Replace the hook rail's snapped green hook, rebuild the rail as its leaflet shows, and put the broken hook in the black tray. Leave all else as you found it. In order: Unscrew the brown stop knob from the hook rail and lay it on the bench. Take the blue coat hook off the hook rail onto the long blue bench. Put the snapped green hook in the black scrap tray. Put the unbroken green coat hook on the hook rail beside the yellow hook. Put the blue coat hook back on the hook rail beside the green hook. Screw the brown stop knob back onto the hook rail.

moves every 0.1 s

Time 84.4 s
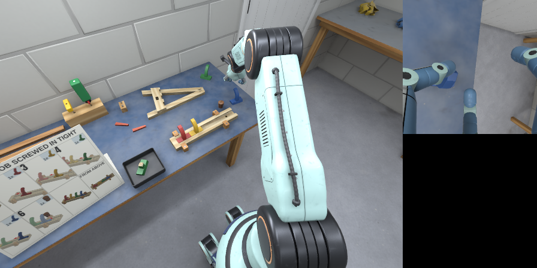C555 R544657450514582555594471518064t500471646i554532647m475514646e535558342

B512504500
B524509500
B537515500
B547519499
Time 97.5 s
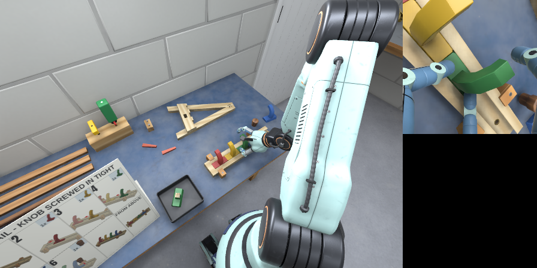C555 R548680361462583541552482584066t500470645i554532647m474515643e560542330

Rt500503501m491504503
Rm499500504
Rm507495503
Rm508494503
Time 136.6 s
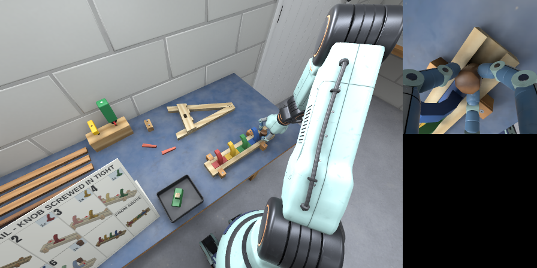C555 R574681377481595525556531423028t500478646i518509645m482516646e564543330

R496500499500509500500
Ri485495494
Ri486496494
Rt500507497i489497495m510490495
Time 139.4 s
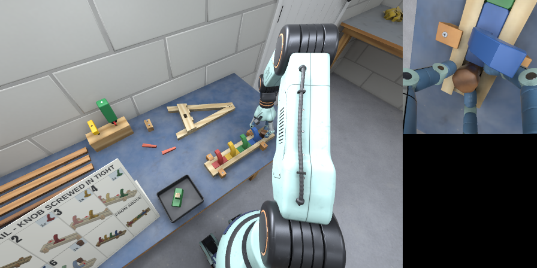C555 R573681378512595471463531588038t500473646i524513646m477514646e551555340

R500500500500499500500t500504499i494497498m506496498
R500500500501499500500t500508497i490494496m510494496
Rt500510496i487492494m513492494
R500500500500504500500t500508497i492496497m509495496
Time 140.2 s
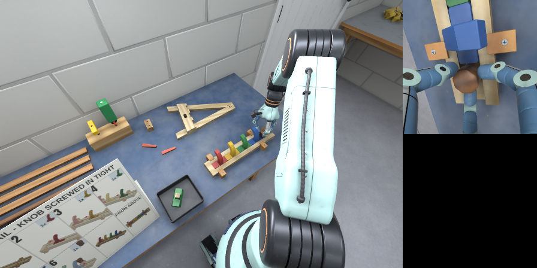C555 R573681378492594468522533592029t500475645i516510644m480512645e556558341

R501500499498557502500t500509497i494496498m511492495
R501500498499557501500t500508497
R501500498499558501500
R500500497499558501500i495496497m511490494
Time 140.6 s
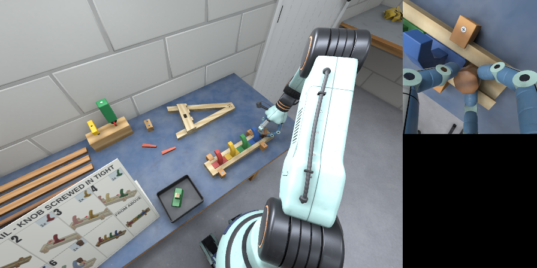C555 R574681378469594485584535541029t500477645i516510644m480514645e565556338

R499500497500557501500
R498500496500557500500
R497500496500557499500i494495497m510489495
R496500497499557498500m510488495
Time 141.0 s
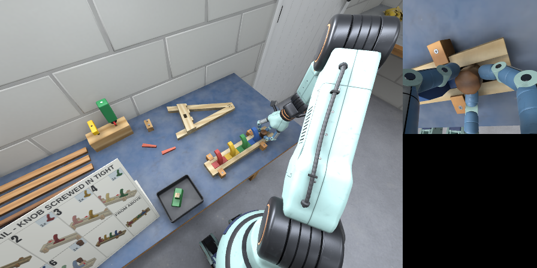C555 R574681378469594514586534461029t500478645i517511644m480515645e567548332

R496500497498553498500t500505498
R496500497498546498500i492495496
R497500498499527499500i490496496
Ri489496495
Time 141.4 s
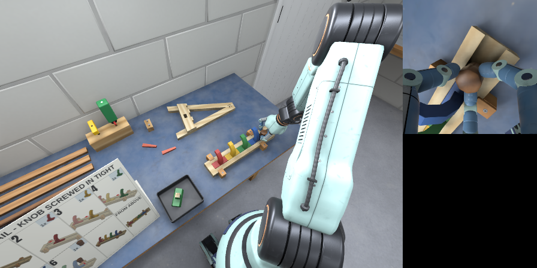C555 R574681377482595525553531421028t500478645i519510644m481512645e563543330

R498500500500501500500i488497495m508491495
hold
hold
R498500500500498500500t500504499i491498497m507493497
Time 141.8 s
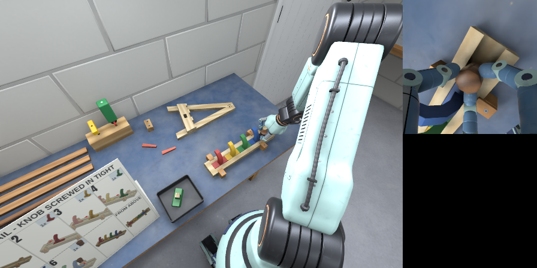C555 R574681377482595525552531421028t500478645i519511644m480512645e563543330

Rt500501499i497499499m503498499
R498500500501497500500t500499500i501500500m499500500
R498500500501493500500t500497500i503501500m497501500
R499499501502478501500t500495500i503502500m496502500
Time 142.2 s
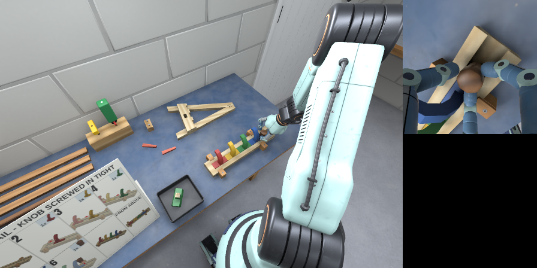C555 R573681377479595525559532426034t500476645i522512645m479513645e564543330

R500498502503462503500t500496500i502501500
R501498502503451504500m498501500
R501498502502445504500t500499500i501500500
R501498503501443504500t500498501i502501501m498501501
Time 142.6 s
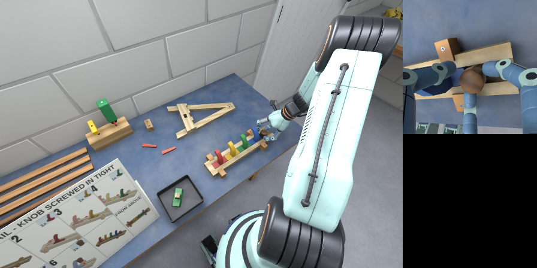C555 R573680378462592505592538488039t500472645i523513645m476514645e569549332

R500498503500443504500t500497501i503502501m498501501
R499499503500444502500m498501501
R499501503500444500500
R498501503501444499500i502501501
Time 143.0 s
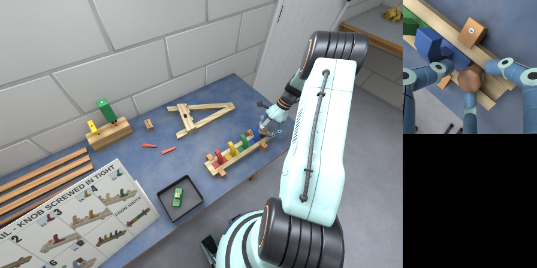C555 R574680378470592473567540562044t500470646i526515645m474515646e567558339

R497502502502443498500t500499500m499500500
R496502500503443498500t500499501
R496503500505444499500
R497503500506447499500i501501500
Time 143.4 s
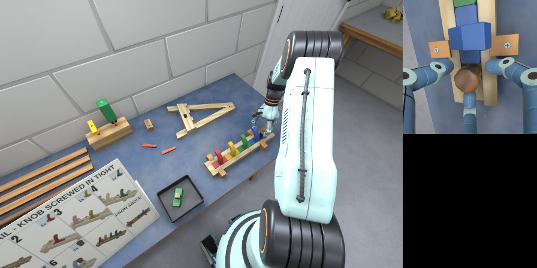C555 R574681378500594466496534594046t500469647i527515646m473515646e556559342

R497502499506453500500
R498501499503472500500
hold
R500501500500499500500i502500501
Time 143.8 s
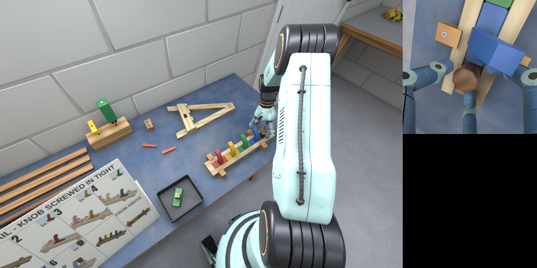C555 R573681378511595471464531588046t500469647i526515646m473515646e551555340

hold
hold
R500501499t500507500i497498501m504498501
R500501499500499499500t500512500i491495501m509495501
R500501499500498499500i491495501m510495501
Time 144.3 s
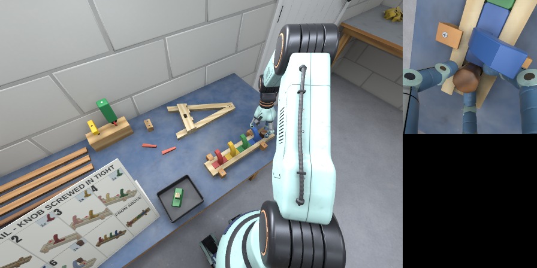C555 R573681378512595471463531588034t500475647i522513647m478513647e551555340

R499500500500498500500t500503498i497498498m504498498
R499500501t500506496i495497496m507496495
R500501501500505500500t500510494i491494493m512492492
R501500501499523500500t500511495i490494495
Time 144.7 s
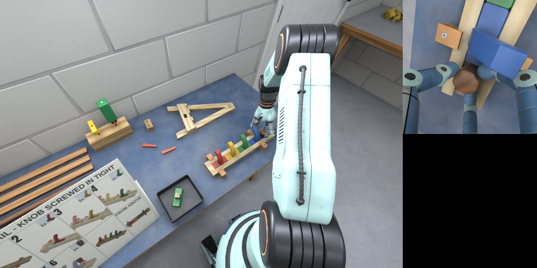C555 R573681378510595471469531590028t500476646i517509644m480512645e551555341

R501499502498541500500t500513495i490495496m512492494
R502499501497552500500i491495497
R502499500498556501500
R502499500498558501500i492495496m512491494
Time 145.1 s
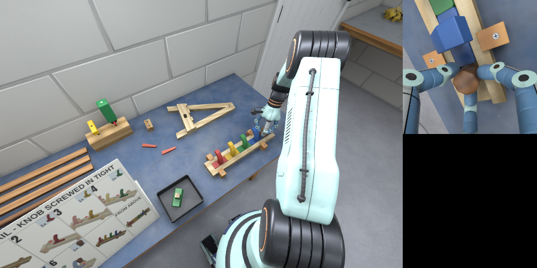C555 R573681378485594470542534584028t500477646i516510644m479513646e559559341

R502499499498557501500t500509496i494496497m510491495
R501500498499556501500t500510496i493494496m512489494
R500500497500557501500t500511496i492494496m513488494
R499499496500558500500
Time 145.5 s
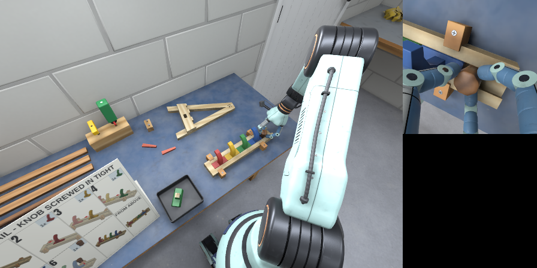C555 R574681378466594492591535522028t500478646i515511644m479514646e567555337

R498499496500557500500t500510496i492493496m512488494
R498500496499557499500
R497500496499556499500
R496500496499553498500i491492495m512486493
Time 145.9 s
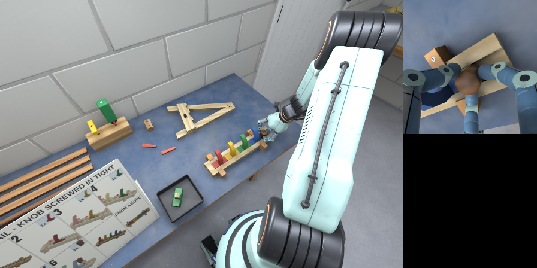C555 R574681378473594519577533445028t500479646i517511644m480515646e567546331

R496500497498547498500
R496500498498529499500
Ri487494494m511488495
hold
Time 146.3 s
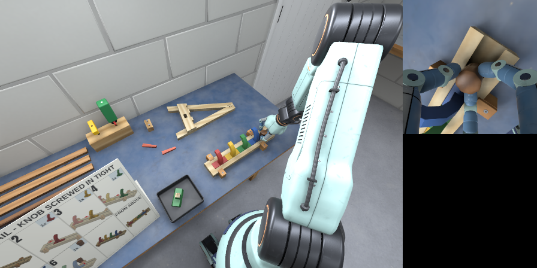C555 R574681377483595525552531421028t500479646i519510645m480512645e563543330

Ri485495493m510489495
Rt500507497i489496495m508492496
R498500500t500502499i496498499m503497499
R498499500501498500500t500499500i501500500m499501500
R498499500501496500500t500497500i503501500m497502500
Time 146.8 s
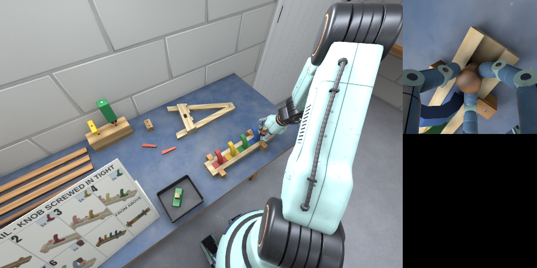C555 R574681377482595526553531421030t500478646i520511645m480513646e563543330

R498500500501493501500t500496500i503502500m496502500
R500499501502479502500
R501498502503462503500i501500500m498501500
R501498502503451504500m500499500
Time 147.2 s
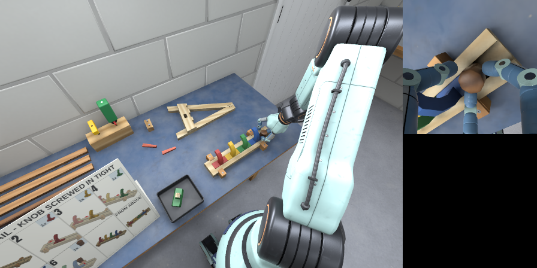C555 R573680378472594521574535443037t500474646i523513645m476515646e566545330

R501498502502446504500t500498500i501501500m500499500
R501498503501443504500t500497501i502502501m499500501
R500499503500443504500
R499500503500443502500t500499500
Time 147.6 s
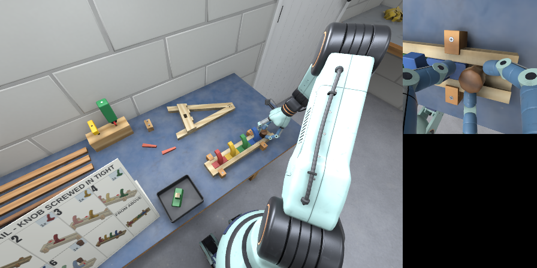C555 R573680378460591492590540518041t500471647i524514646m475515646e569554336

R498500503500443500500
R497501503501444499500
R497502502502444498500t500499500
R497502501504443498500
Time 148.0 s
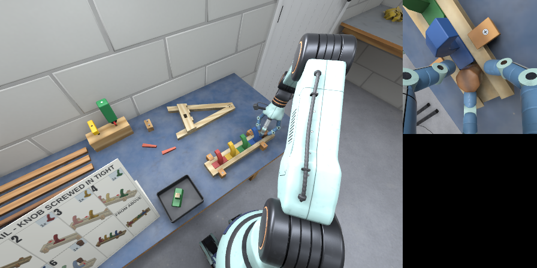C555 R574680378481592466543539581042t500471646i525514646m475515647e562561341

R496502500505444498500
R496503499505447499500
R497503499505454500500m499500500
R499502499504472500500
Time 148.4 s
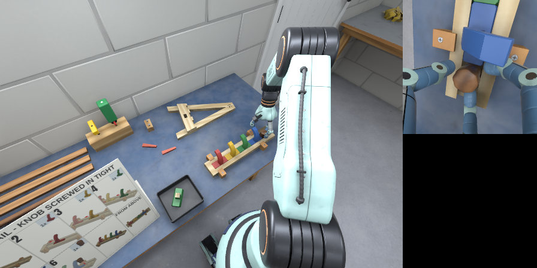C555 R573681378509595469471532590042t500471646i525514646m475515647e552556341

R499500500501491500500
hold
hold
R500500499500500500500t500506500i495498500m505497500
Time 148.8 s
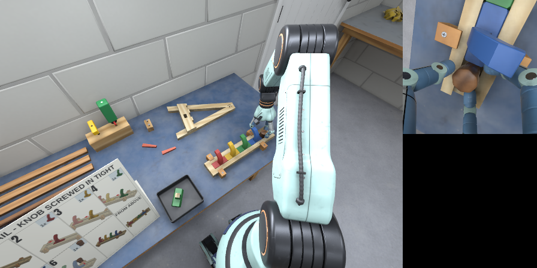C555 R573681378511595471464531588042t500471646i525514646m474515647e551556341

R500500499500499500500t500501500i498499500m502499500
R500500500500498500500t500505499i493496498m508496498
Rt500509496i488493495m512493494
Rt500513495i485491493m515491493
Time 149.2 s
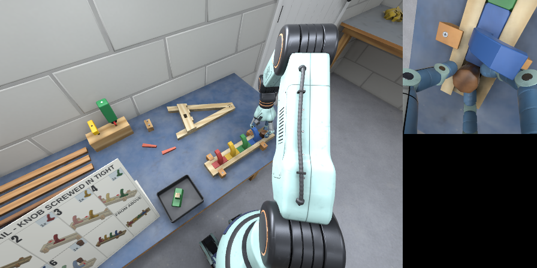C555 R573681378512595471462531587031t500474646i518510645m480512646e551555340

R500500500500505500500i489494495
R501500501499523500500t500510497i494496498m510493496
R502500501498541500500t500508498i496498499m507494497
R502500501498551500500
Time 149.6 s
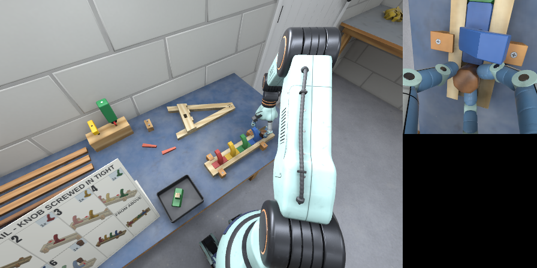C555 R573681378502595468493532594028t500475646i516509644m480512645e554558341

R502501500498556500500t500509497i494497497m509493496
R501500499498557501500t500510496i493496496m511491495
R501500498498557502500t500511496i492495496m513490494
R501500497499557502500
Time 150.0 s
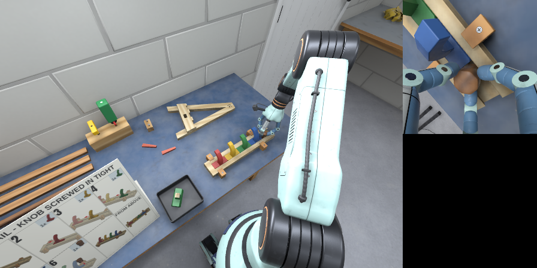C555 R574681378475594476567535566028t500477646i515510644m480513646e564558339

R500500497500557501500i493494496m512489494
R499501496500557500500t500509496
R498501496500557500500
R497500496499557499500
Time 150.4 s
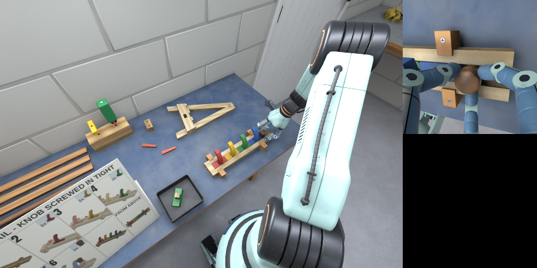C555 R574681378466594503594534492028t500478646i516511644m480514645e568551334

R496500497499557498500
R496501497499553498500i491493495m511486494
R496501497499546499500
R496500498499528499500
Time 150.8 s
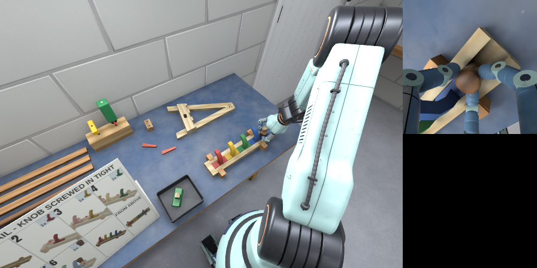C555 R574681378480595524560532426028t500478646i517511644m482515645e564544330

R497500499499510500500
R497500500500501500500i488495495m509486494
hold
hold
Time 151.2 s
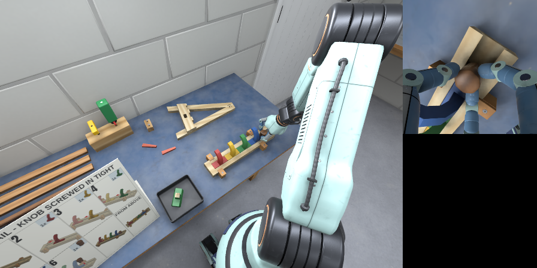C555 R574681377482595526552531421028t500477646i517510644m482514645e563543330

R497500500500498500500t500507497i491496496m507489496
Rt500502499i497499499m502496499
R497500500500497500500t500499500i501500500m499501500
R497499501501493500500t500497500i503501500m497501500
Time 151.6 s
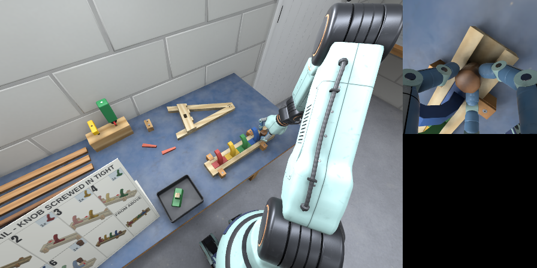C555 R574681377482595525554531421030t500477646i519511645m482515645e563543330

R498499501502478501500t500496500i503502500m496502500
R500498502503462503500t500496500
R501498503503451505500m499501500
R501498503502444505500
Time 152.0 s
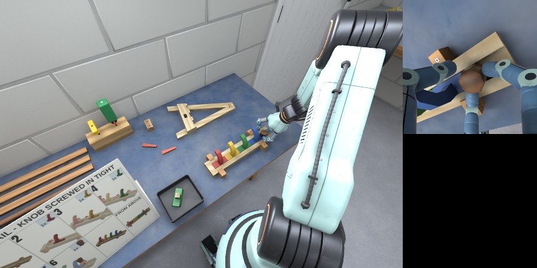C555 R573680378467593516583536458038t500472646i522513645m478517645e568547331

R501498503501443504500
R500499503501443503500
R499500503500443502500
R498500503500443501500
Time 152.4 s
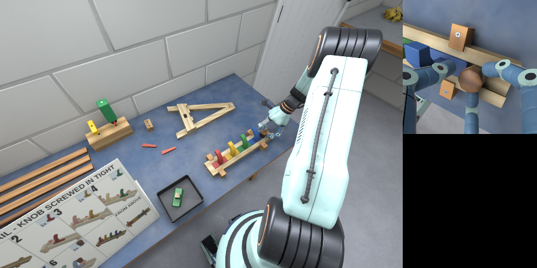C555 R574680378463591484584540536039t500472646i522513645m477517646e568556337

R497501503501442499500m502499499
R496502502502443498500
R496502501504443498500m501499500
R496502501505444498500
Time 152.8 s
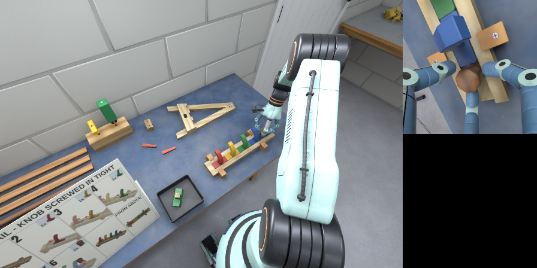C555 R574680378489593464526537589038t500472646i522513645m479516645e559560342

R496503500506446499500m499500500
R497503499505453500500t500499501i502501501m497500501
R498501499503471500500t500498501i503501502m496499501
Ri504502501
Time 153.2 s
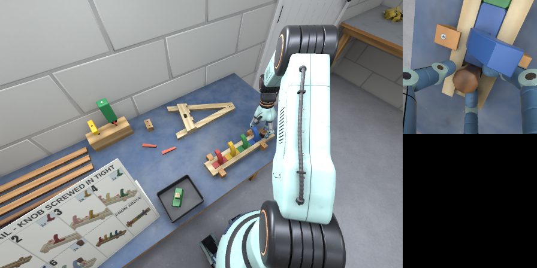C555 R573681378511595471465531588040t500471647i523514645m476516646e551556341

Ri503501501
Rt500499500
Rt500506500i496498501m504497501
R500501500500499500500t500504499i497498499m503498499
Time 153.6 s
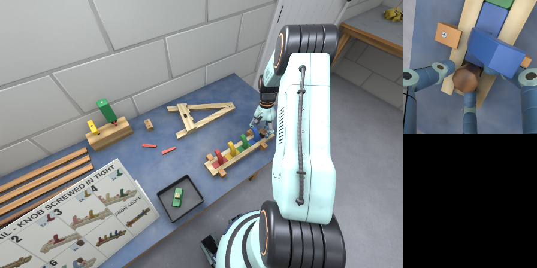C555 R573681378511595471464531588039t500473647i524514647m476514647e551555341

Rt500515495i483491493m517490493
R500500500500499500500t500525488i471483482m530483482
R500500500500499500500t500532481i465480473m536479472
Rt500529484i473484480m532481477
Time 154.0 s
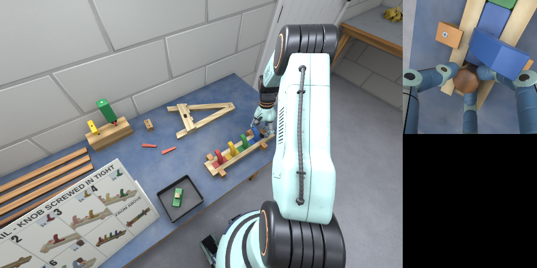C555 R573682378512595471462531587026t500476646i515509643m482511644e551556341

R499499501500504500500t500527485i475485483m529482479
R500499501499520500500t500528484i474484481m531481477
R501500501498536500500t500530482i471483478m533479474
R502500501498546500500
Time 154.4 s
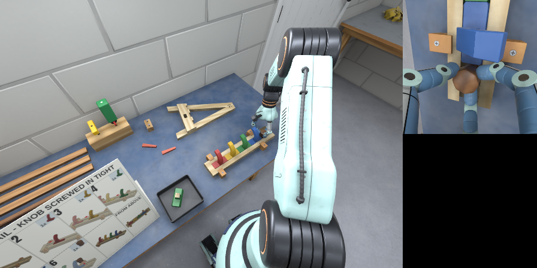C555 R573682378501595468498532595026t500476646i515508643m482512644e554557341

R502499500497550501500
R501499500497550501500m533478474
R501499499498549501500
R500499498499550502500
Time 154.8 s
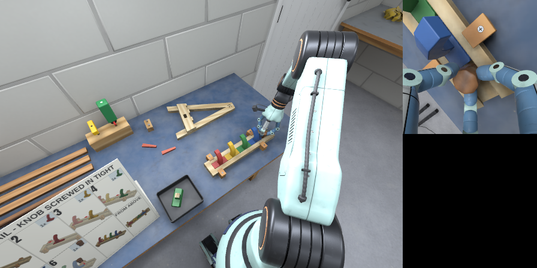C555 R574682378477594475563534569026t500477645i515509643m481512644e562559340

R500499498499551502500
R499499497499550501500
R498499497499550501500
R497499497500551501500i472483478m532477474
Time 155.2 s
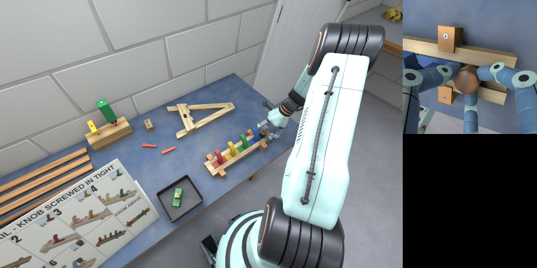C555 R574682378466594498594534505026t500478645i515510643m481513644e567553335

R497499497500550500500
R496499497499550500500
R496499498499550499500i471482478m532475474
R496499498499547499500t500528483i469483477m529473475
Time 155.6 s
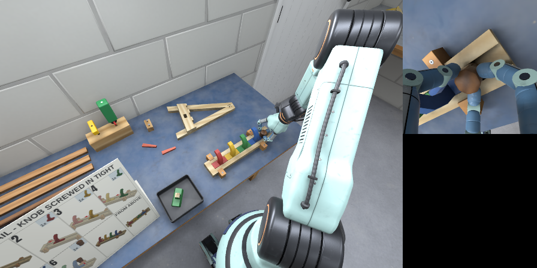C555 R574682377476595520572532439026t500478645i519507644m486516643e566546331

R496499499499541499500
R497499500500525500500t500528483i465488476m524470476
R498499501500509500500m522468477
R499499501i462491475m520467477
